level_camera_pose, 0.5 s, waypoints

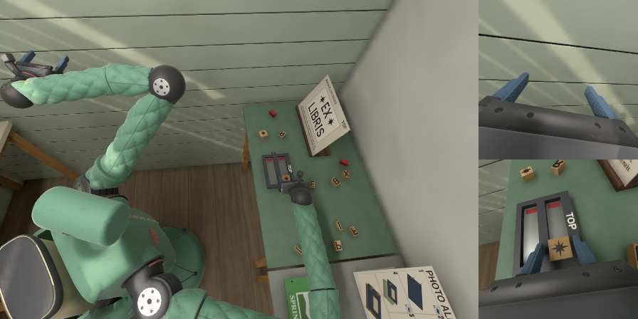R 283 1048 443, -8 67 74, 99 0 11, 56. L -703 602 740, 3 7 100, 99 10 -4, 110. Base. Camera 1947, 3 89 46, 100 -4 0
R571762361492567574599500511056 L324650435503507600599510496110 B500500500

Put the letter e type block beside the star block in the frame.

R574752360504567574600500495056
